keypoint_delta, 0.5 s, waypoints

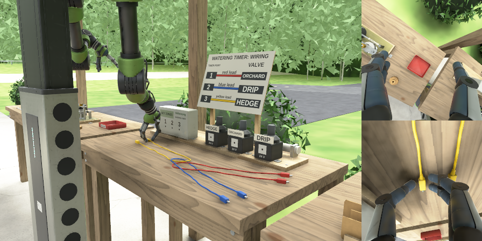R -166 355 1488, -16 98 10, -84 -8 -54, 25, tips 0 -21 145, 12 21 147, -12 21 147. L -475 -12 1947, 26 88 39, 93 -12 -35, 126, tips 0 75 145, 12 -74 147, -12 -74 147. Base. Camera 373, 0 17 98, 100 1 0

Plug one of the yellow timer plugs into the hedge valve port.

R500502500486498491510500506t500506501i500491500m500491500 L500500500 B500500500
